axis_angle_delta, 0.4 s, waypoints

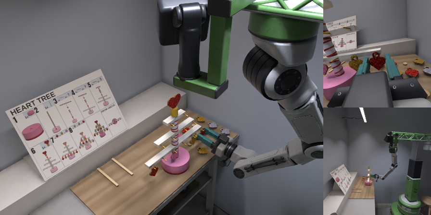R 637 -248 105, 99 -3 17, -3 -100 0, 43. Base. Camera 169 640 962, 50 -64 -58, -81 -59 -4

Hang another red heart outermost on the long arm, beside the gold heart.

position: 0.0 0.0 0.0; rotation: 0.43 -0.40 0.81 0.1; gripper: 5.8
